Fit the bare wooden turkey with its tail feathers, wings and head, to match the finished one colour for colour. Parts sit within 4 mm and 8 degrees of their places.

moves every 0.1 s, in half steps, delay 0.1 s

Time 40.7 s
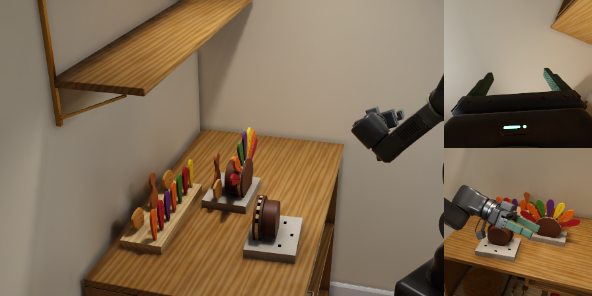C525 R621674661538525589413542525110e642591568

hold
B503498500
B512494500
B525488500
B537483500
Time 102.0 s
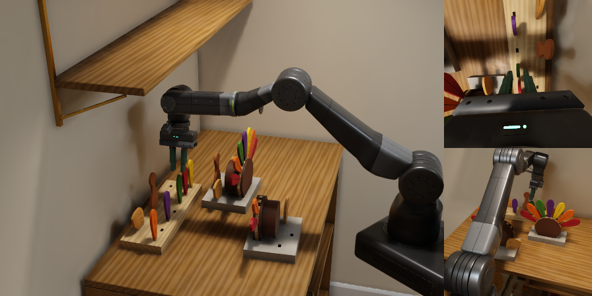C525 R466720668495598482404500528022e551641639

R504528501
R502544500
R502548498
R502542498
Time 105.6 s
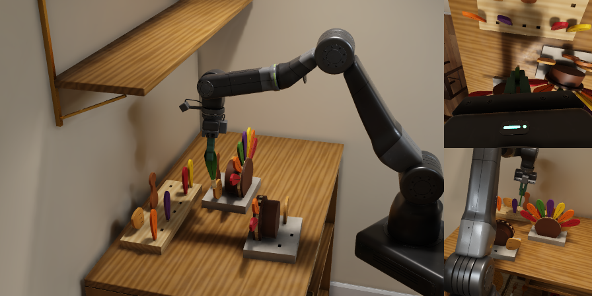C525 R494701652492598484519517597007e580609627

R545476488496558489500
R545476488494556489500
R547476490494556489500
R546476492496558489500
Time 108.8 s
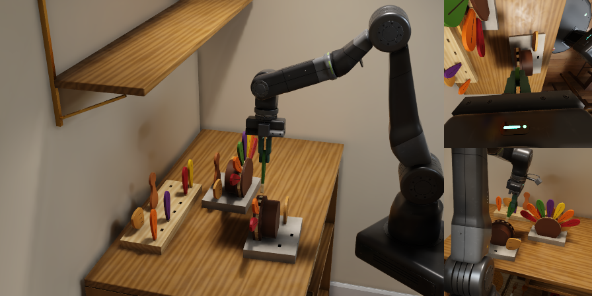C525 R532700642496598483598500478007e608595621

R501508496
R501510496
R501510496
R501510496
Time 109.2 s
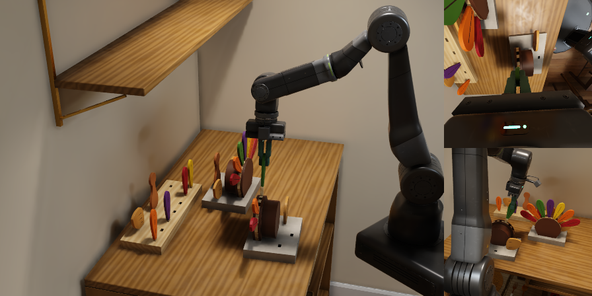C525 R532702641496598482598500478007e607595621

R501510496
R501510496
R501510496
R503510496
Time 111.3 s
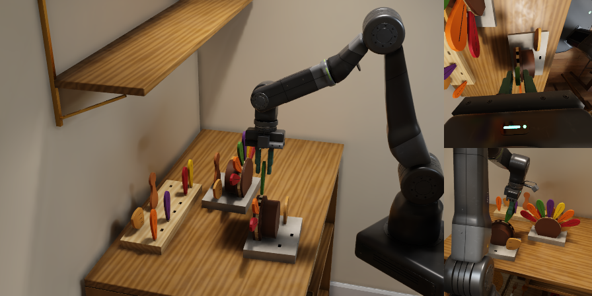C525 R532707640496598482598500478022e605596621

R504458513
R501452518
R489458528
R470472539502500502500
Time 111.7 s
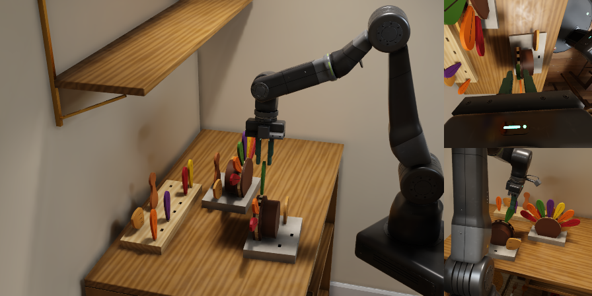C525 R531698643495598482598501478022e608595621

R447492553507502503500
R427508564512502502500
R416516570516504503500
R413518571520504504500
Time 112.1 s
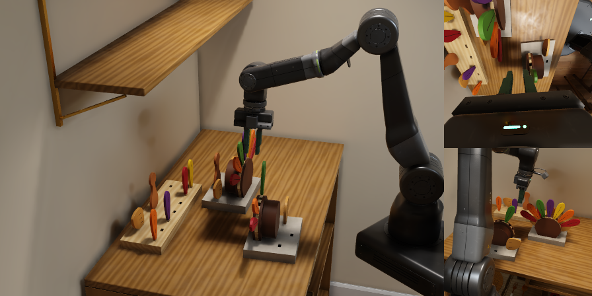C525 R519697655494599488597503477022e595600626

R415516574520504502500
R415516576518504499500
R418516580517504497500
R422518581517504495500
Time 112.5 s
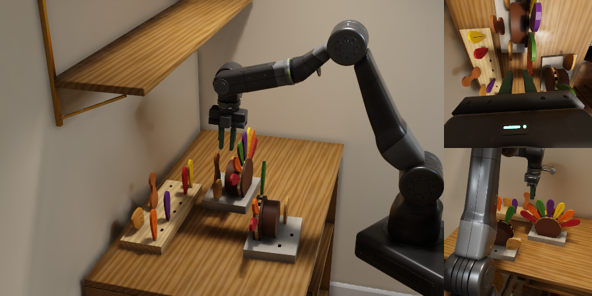C525 R500701671494600502597506475022e578611632

R424524579516504491500
R427532574514504490500
R433540565514504490500
R443542554512504492500
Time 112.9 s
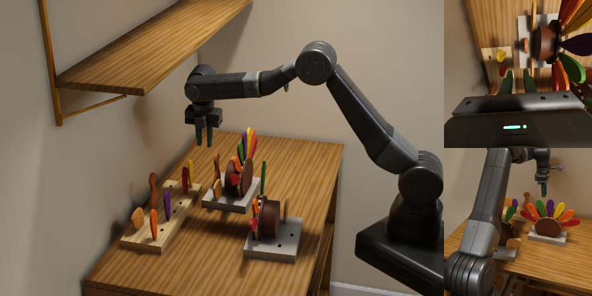C525 R483708688502599512596502473022e560630639

R458542539507502495500
R473540525
R486534512
R495528503
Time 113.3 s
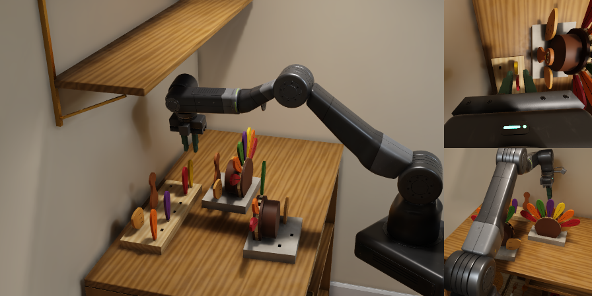C525 R474717695505598516596500471022e551643643

R502516500
R504504501502500500500
hold
R502498498
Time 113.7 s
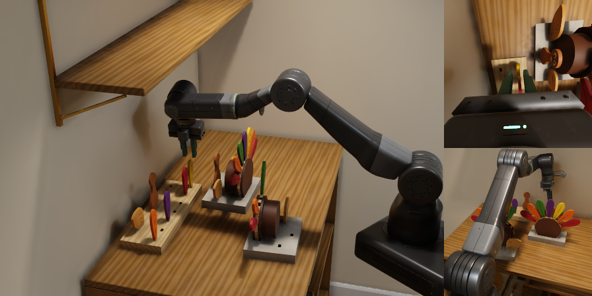C525 R474720696505598517596500471022e551643643

hold
R502498498
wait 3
R504496499
hold
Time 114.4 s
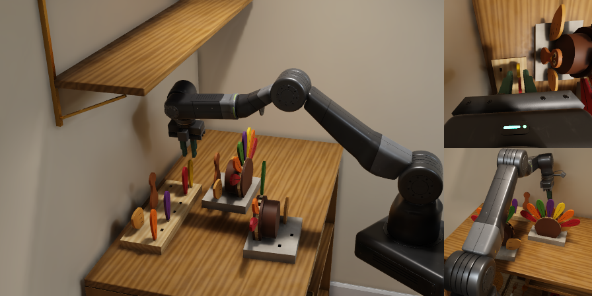C525 R474720695505598517596500471022e551643643

hold
hold
R502514500
R502530498
R502544498
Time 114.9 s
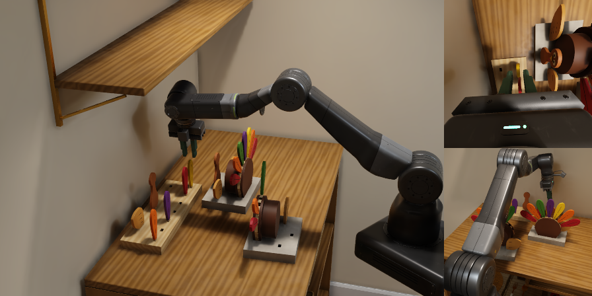C525 R474722695505598517596500471022e550644643

R502546498
R502540500
R504530501
R504516499
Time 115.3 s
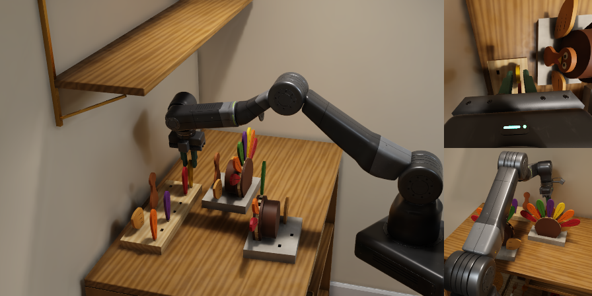C525 R474731695505598517596500471022e549647643

hold
hold
R502496500500500502478
hold
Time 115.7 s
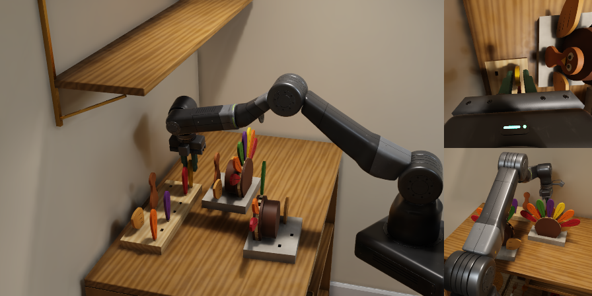C525 R474733695505598517596500471022e549647643

R502498500500500500500
hold
hold
hold
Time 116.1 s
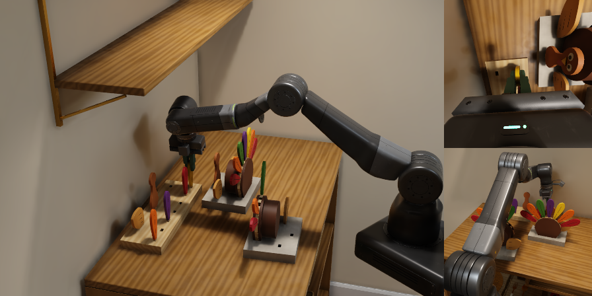C525 R474733695505598517596500471007e549647643

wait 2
R504486501
R504474501
R504456499
R507444495500498500500
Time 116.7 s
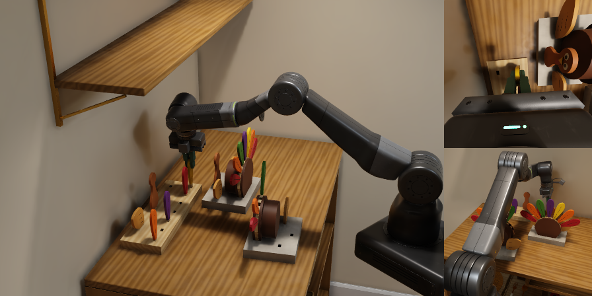C525 R474728695505598517596500471007e550645643

R513432484498486498500
R522426470499472496500
R524434458499458494500
R526448450498448491500
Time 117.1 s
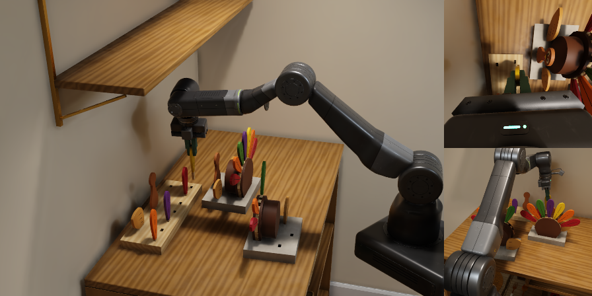C525 R477714689504598518599498490007e556635639

R522462445496442489500
R522470445496442489500
R522474445498442491500
R522478445498442491500
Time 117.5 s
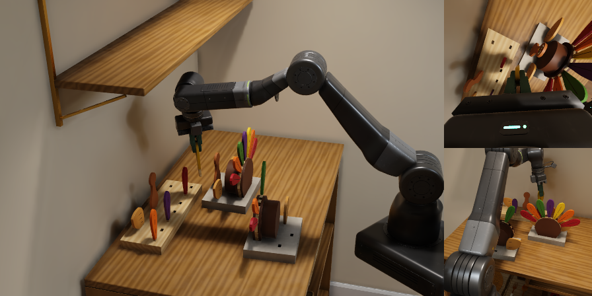C525 R482707676503598517592490538007e562625632

R523480443498442489500
R523482443498442489500
R523482443498442491500
R525482444498442491500
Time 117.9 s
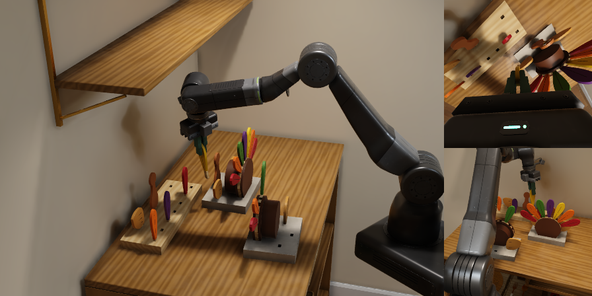C525 R487703664503598517566485574007e567618626

R527484444498442489500
R527484444498442489500
R525484444498442489500
R527482444498442489500
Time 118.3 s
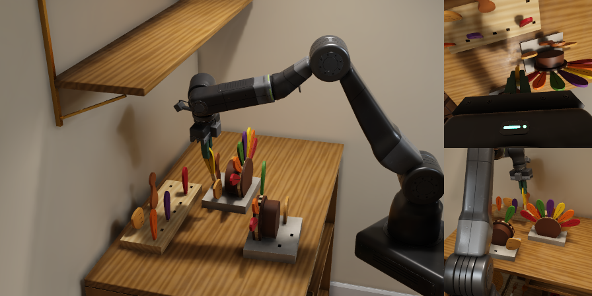C525 R491700653503598518533482593007e574613620

R529482444498442489500
R531482445498442489500
R530482447498442489500
R530482447496442489500
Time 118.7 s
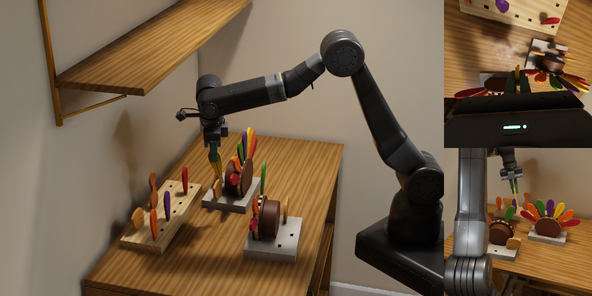C525 R497697642503598518489483598007e580608614

R532482447496442489500
R534482449498442489500
R536482450498440489500
R536482450498442489500
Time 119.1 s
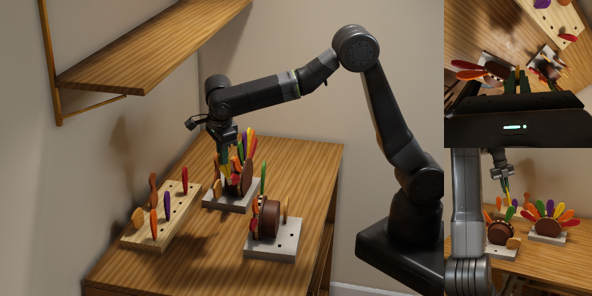C525 R504694630503598517446487583007e588603610

R537482452498442489500
R539484452498442489500
R543488453498442489500
R547494456498444489500
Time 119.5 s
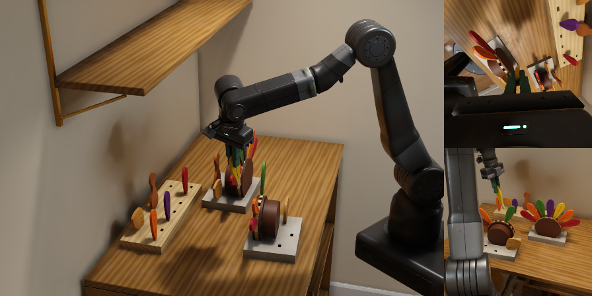C525 R512690620503598518415493553007e596599607

R553504457498450489500
R556514460498458491500
R549522468499472496500
R538528483498486498500
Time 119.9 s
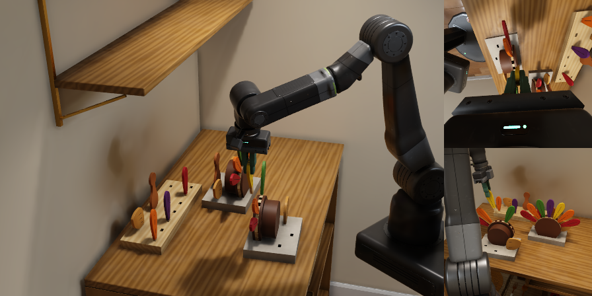C525 R522693611504598518403499524007e604597605

R521528496498494498500
R509526504
R505518505
R503508505
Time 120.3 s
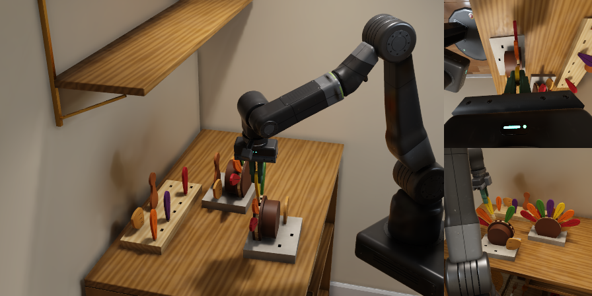C525 R525699611504598517402500522007e604597605

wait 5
R502500502
hold
hold
hold
R502502502
R502506502
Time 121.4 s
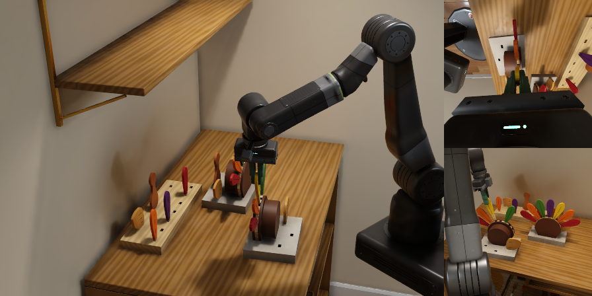C525 R525699611504598517402500522007e603597605

R501508504
R503508505
R503510505
R503510505
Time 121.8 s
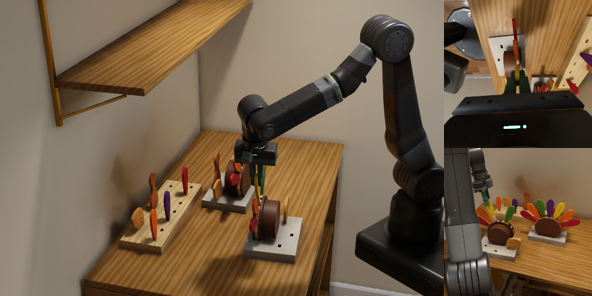C525 R525701612504598517402500522007e602597605

R503510505
R503508505
R501510504
R501510504
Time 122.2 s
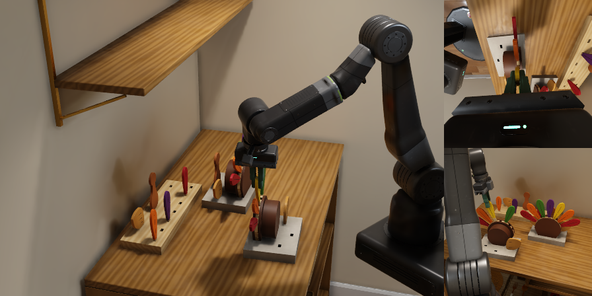C525 R526703613504598517402500522007e601597605

R503510505
R503510505
R503510507
R503510507
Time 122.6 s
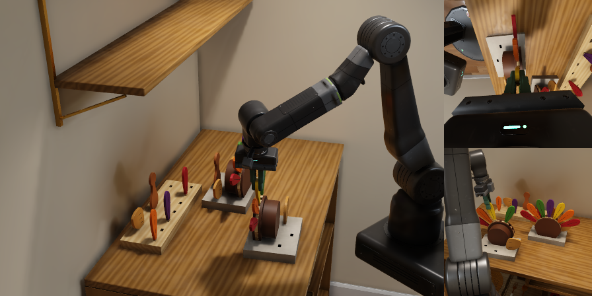C525 R526706614504598517402500522007e600598605

hold
hold
R502500500500500500515
hold
hold
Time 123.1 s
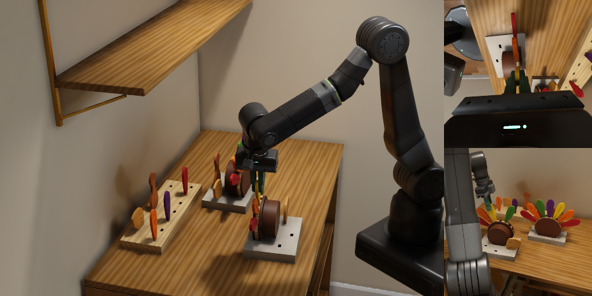C525 R526707614504598518402500522008e600598605

hold
hold
hold
R500488498
R501476494
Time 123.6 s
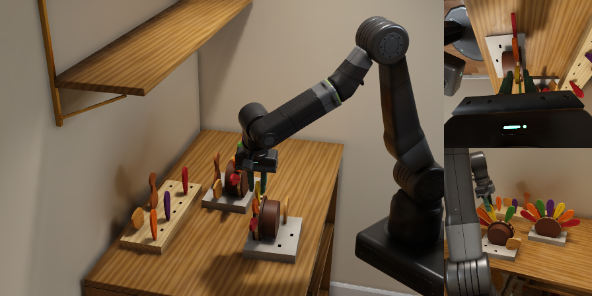C525 R526706614504598517402500522022e600598605

R499462492
R498454491
R488456500
R479462516
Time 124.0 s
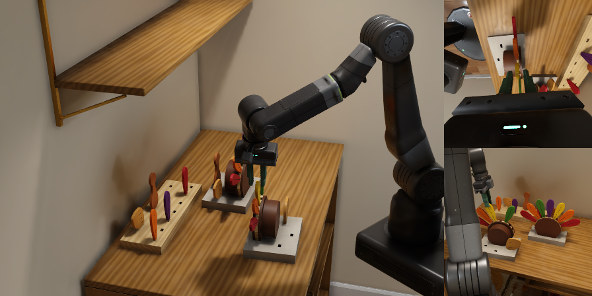C525 R524698613504598517402500522022e603597605

R464474538
R455486557500500502500
R446504571
R442516581496500501500
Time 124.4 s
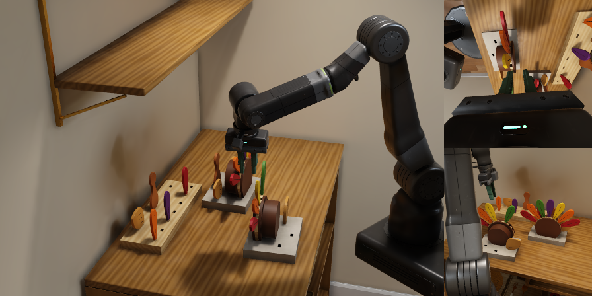C525 R516694621504598517402500522022e597599608

R438522582487502504500
R438524580478502508500
R441524578472502509500
R441524578470502509500
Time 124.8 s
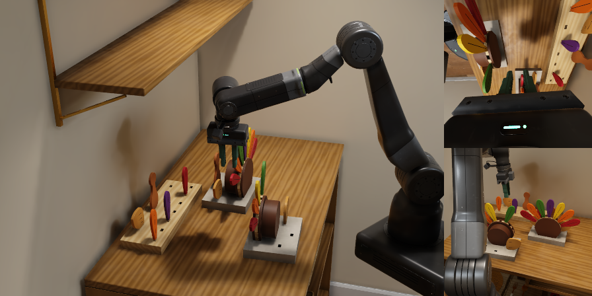C525 R503699639501600505403499523022e584605618

R439522578470504509500
R439520576470504511500
R439516576468502510500
R441516576468502508500
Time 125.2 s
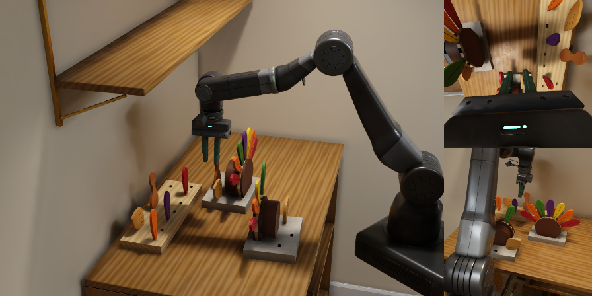C525 R489704655494598482403499525022e571617632

R441518576468504508500
R443520575470504509500
R448524570474502509500
R454528559478502508500
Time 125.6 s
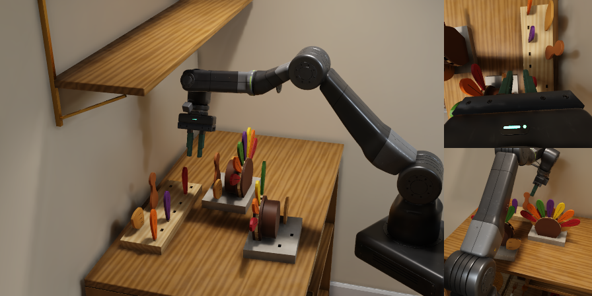C525 R476709672489591460404500528022e559635649

R468532541485502505500
R481536527
R492534511498500502500
R498528502
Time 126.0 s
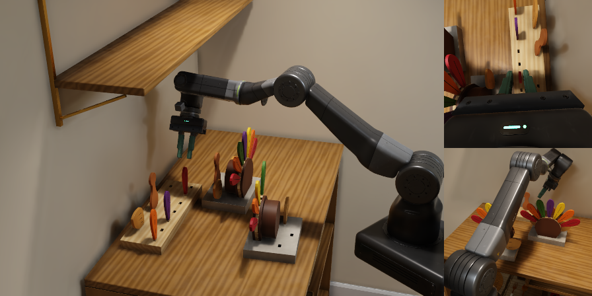C525 R470716680486587452404500528022e553648656

R502514500
R504504501
hold
hold
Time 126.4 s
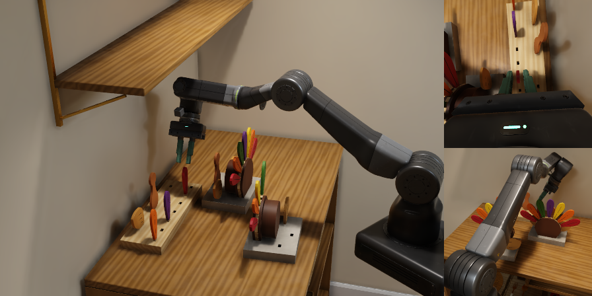C525 R469720680486586452404500528022e553648656

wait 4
R503496496
hold
R504498499
hold
R502500500
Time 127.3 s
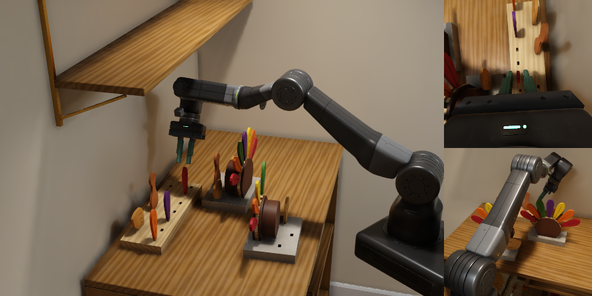C525 R469720680486586452404500528022e553648656

R502512500
R504528499500502500500
R504542499
R502548498500500500500
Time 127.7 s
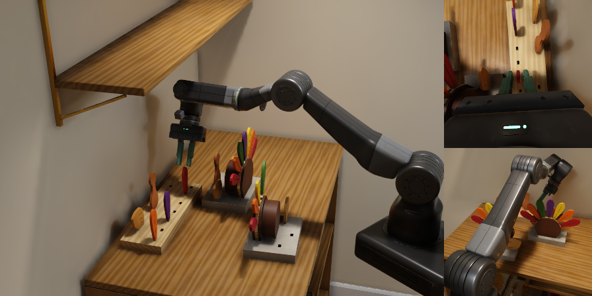C525 R470725680485586452404500529022e553649656

R502542500
R502530500
R504514501
hold
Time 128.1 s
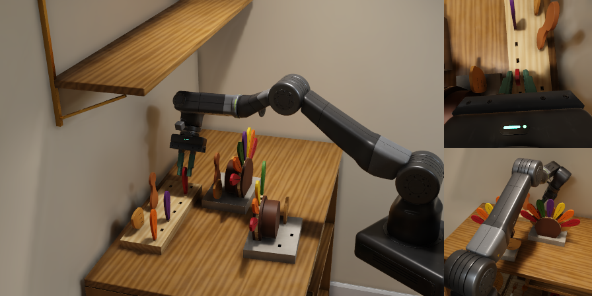C525 R469732680486586452404500529022e551653657

hold
R502498498500500500478
hold
hold
hold
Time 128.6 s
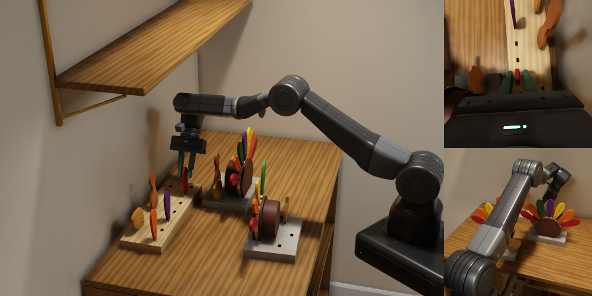C525 R469733680486586452404500529022e551653657

hold
hold
hold
hold
R504486501
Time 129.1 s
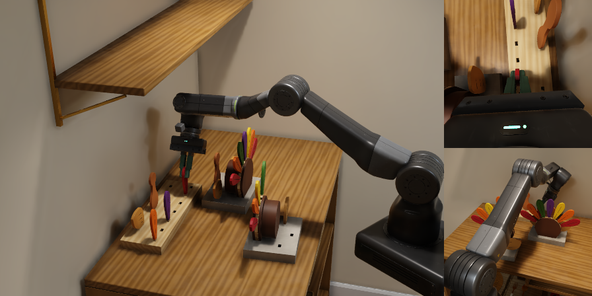C525 R469733680486587452404500529007e551653657

R504472501
R504454499
R505442497500504498500
R512432488499518494500
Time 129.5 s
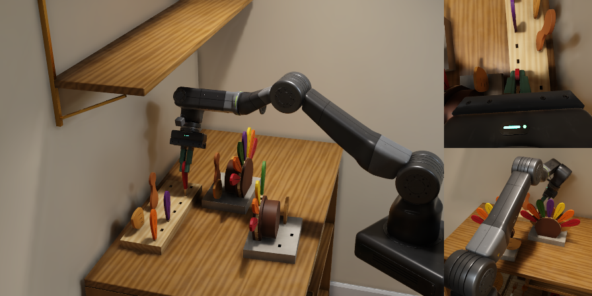C525 R470722680485587452405501531007e553649656

R520432477498532489500
R528442471497546485500
R530454471495554481500
R532462471491556480500
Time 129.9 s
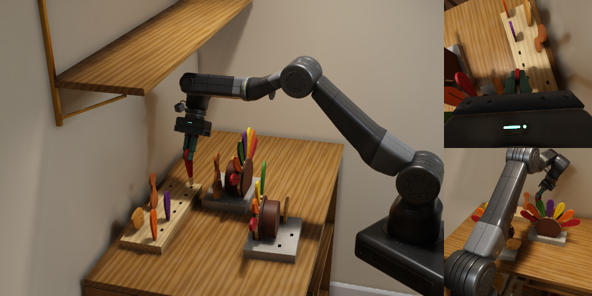C525 R475711674479587456423513562007e561633650

R534464472491556482500
R535466474491558484500
R537466474489558484500
R541468477487556483500
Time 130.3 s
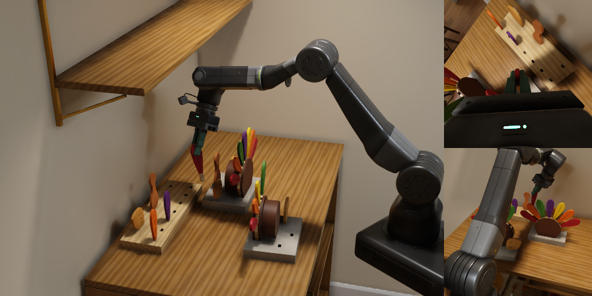C525 R482705669473587459453525585007e571620644

R542468479487556483500
R544468484485556485500
R547470488483556485500
R548474495481554482500
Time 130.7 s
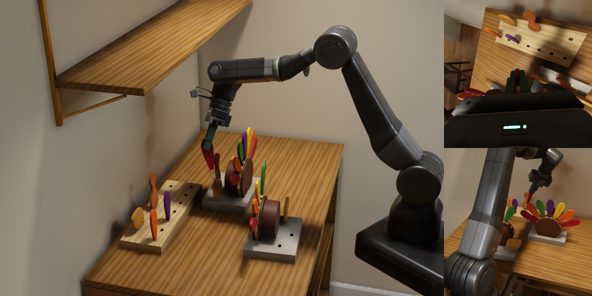C525 R492698665466586462500540592007e582610640

R549474497479554480500
R549476499477554480500
R550480503477552480500
R550484505478552478500
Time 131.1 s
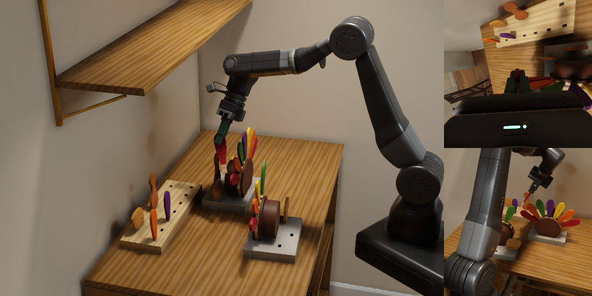C525 R501694665464585462536550579007e591604638

R550486505476550477500
R551488508476550475500
R551492510476550473500
R551498508476548473500
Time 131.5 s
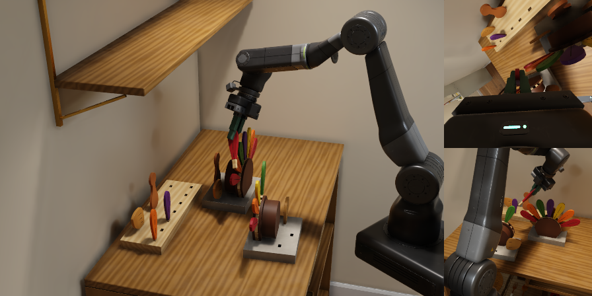C525 R512692667465585461574551544007e598601637

R550500507475548473500
R548504507475548471500
R548508507477546469500
R550514505478546467500
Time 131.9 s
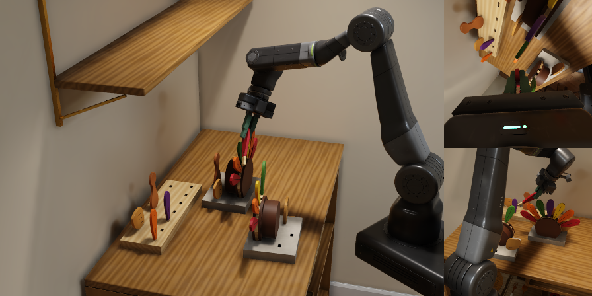C525 R521693668469585457591539511007e601600638

R554520506478544465500
R562538505480536466500
R566556506482526466500
R555574502485514471500
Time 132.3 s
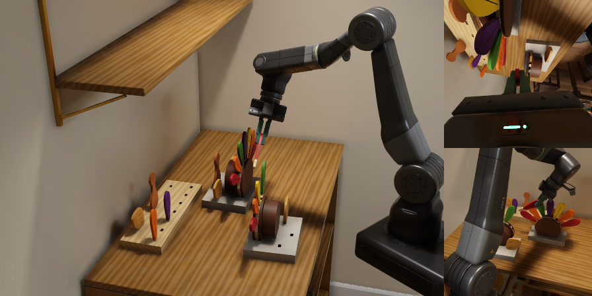C525 R534701670478585452597514481007e601601642

R537582499488504475500
R518576491493500484500
R505560485498500491500
R498538475
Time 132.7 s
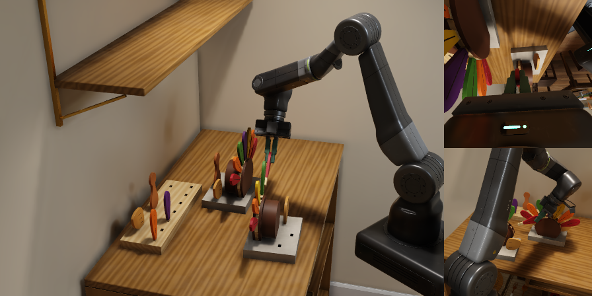C525 R538718669488584447598500478007e593606648

R495522473500500500500
R497510481
R499504492
hold
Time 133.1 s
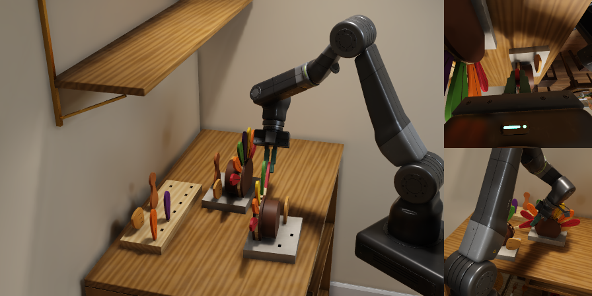C525 R537721665488584447598500478007e592607647

hold
hold
R501500496
R499502494
R500502490
